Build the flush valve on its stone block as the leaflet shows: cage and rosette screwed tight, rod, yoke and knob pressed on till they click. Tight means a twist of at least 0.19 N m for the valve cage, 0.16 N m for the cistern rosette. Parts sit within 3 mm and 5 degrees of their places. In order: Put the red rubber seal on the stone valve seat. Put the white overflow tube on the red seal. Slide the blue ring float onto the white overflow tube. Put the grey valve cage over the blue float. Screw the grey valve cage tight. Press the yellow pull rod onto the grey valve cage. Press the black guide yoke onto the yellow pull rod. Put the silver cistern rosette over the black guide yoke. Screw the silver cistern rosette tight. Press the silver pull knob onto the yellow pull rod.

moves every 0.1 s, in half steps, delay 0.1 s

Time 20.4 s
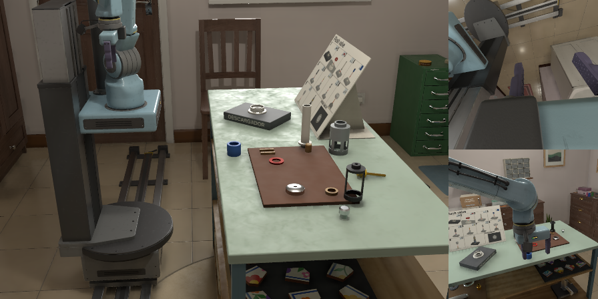C523 R416588630500600500504500400072e420513708

hold
R500494500
R500482500e500482500
R500464500e500464500
R500452500e499454502
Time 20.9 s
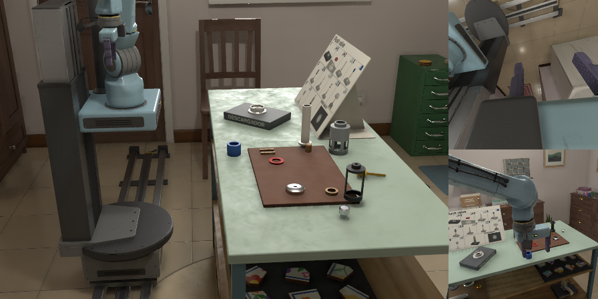C523 R416584630500600500504500400072e420510708

R500448500e497456501
R500452500e497458501
R500458500e500458500
R500462500e503458499
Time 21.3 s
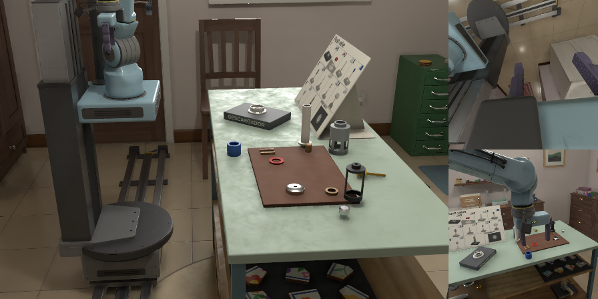C523 R416572630500600500504500400072e419500709

R500470500e503460497
R500484500e503474497
hold
hold
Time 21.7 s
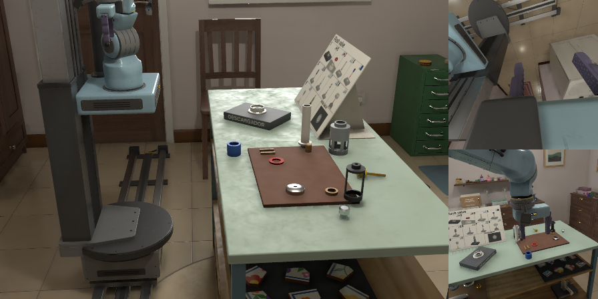C523 R416569630500600500504500400072e420495708

hold
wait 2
B500497500
B500491500
B500483500
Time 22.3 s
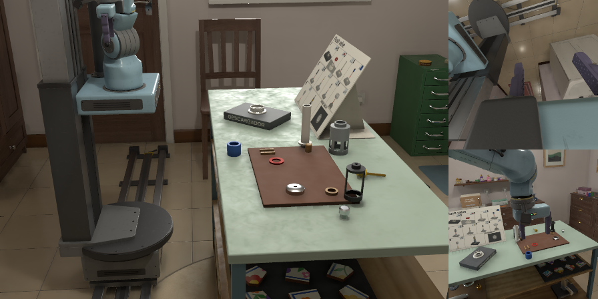C523 R416569630500600499504499400072e420495707

B500475500
B501468501
B501461501
B500455501
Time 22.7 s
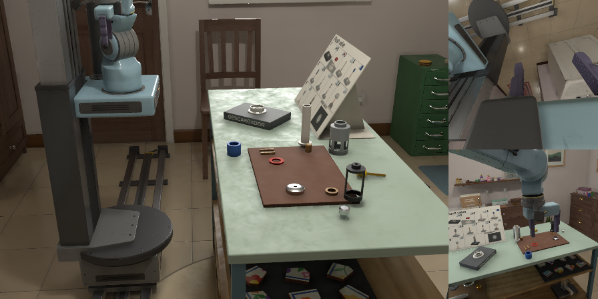C523 R417569616500600499504499400072e421495694

B500450500
B501445501
B501440501
B501436501
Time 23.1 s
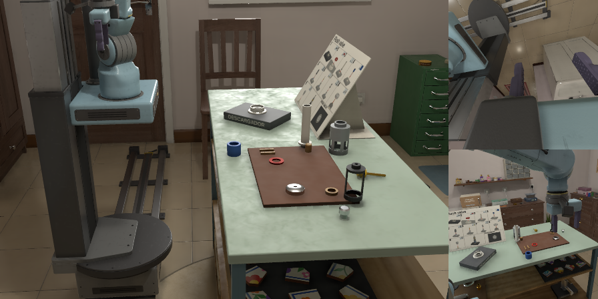C523 R418569596500600499504499400072e422495671

B501434501
B500432501
B500430501
B501430501
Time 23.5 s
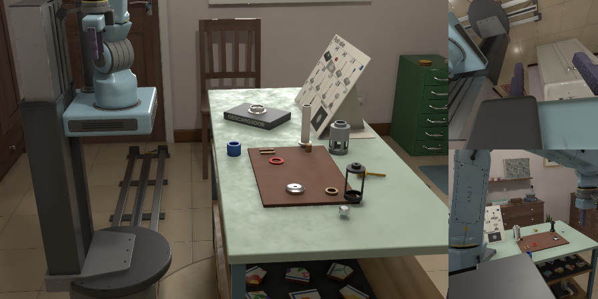C523 R420569567500600500505500400072e424495642

B501430501
B500430501
B500432501
B500434501
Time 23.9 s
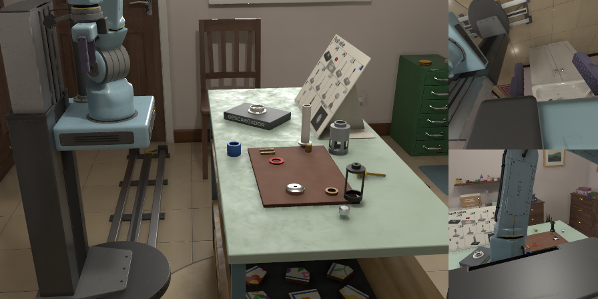C523 R422569537500600499505499400072e426495611

B500439501
B501443501
B500447501
B499452500
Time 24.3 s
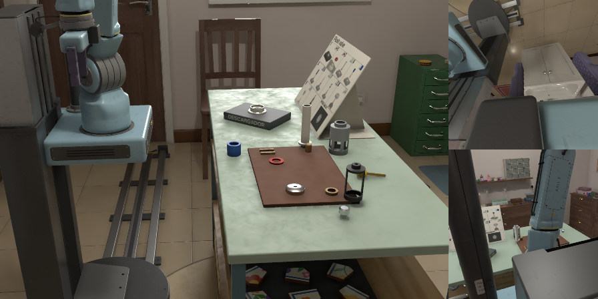C523 R425569511500600500505500400072e427495587

B500458500
B501465501
B500471501
B499478500
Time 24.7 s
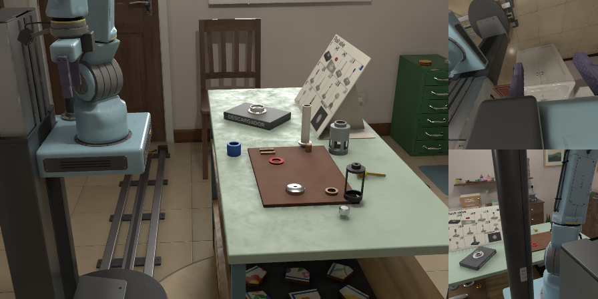C523 R426569494500600500505500400072e428495571

B500486500
B501493500
hold
hold
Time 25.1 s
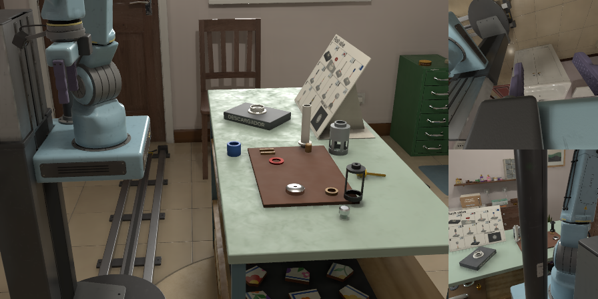C523 R426569488500600500505500400072e429495567

hold
hold
hold
R515508511500496500500
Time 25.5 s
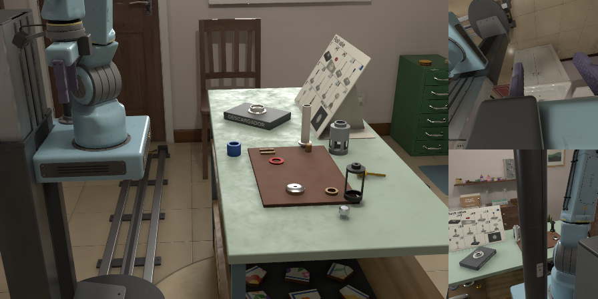C523 R426569489500600500505500400072e429495567

R535518523500490500500
R558528537500484500500
R574534546500482500500
R586540554500480500500
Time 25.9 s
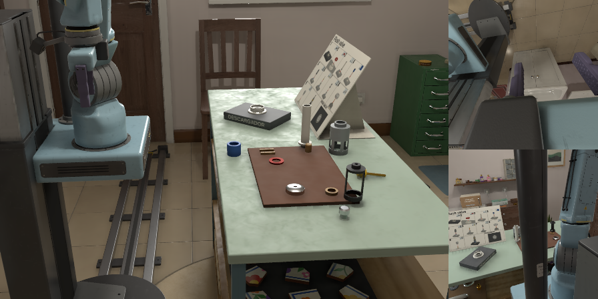C523 R437575496500600500516500401072e428494571

R587540558500480500500
R585540558500480500500
R585538558500480500500
R585538562500480500500
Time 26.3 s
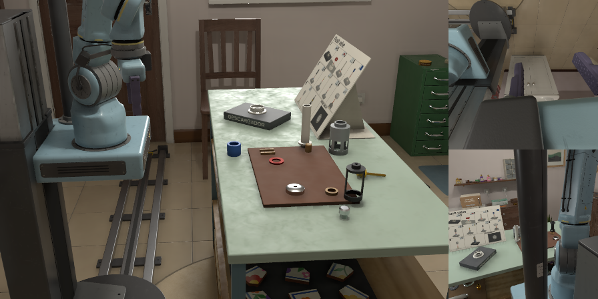C523 R456583508500600500530500405072e430493575

R585538564500480500500
R584538566500480500500
R580536565501482498500
R579536569501482498500
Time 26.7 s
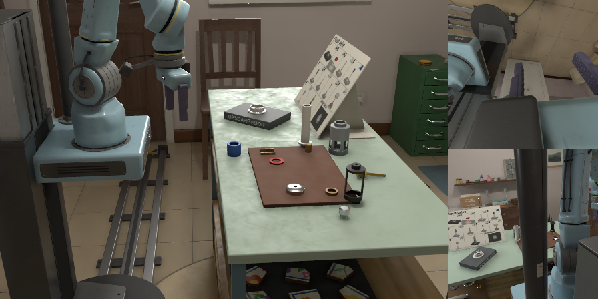C523 R474592522500600500544500410072e436494578

R577536570500482500500
R576536574500480500500
R573536575500480500500
R572536577500480500500e549516524
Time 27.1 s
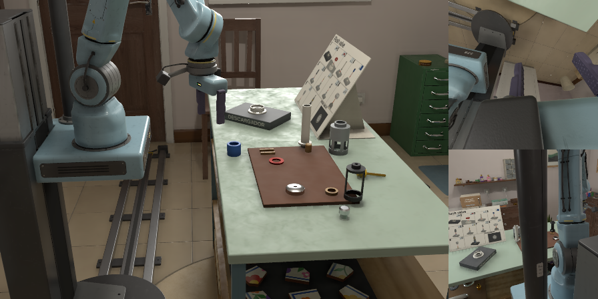C523 R490599538500600499557500418072e445497581

R572536577501482498500e551518526
R567536580501482498500
R564538578500480500500
R563540580500480500500
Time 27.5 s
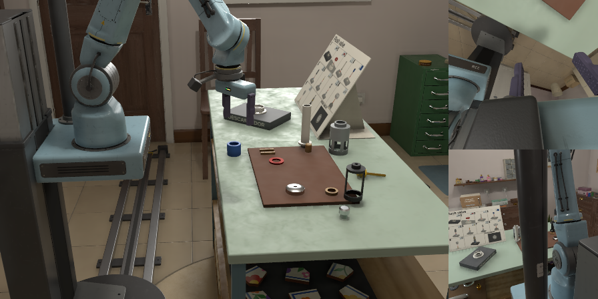C523 R506608555500600499568500427072e456501587

R562540582502480501500
R562542584503480499500
R560546584501478498500
R555554578500478500500
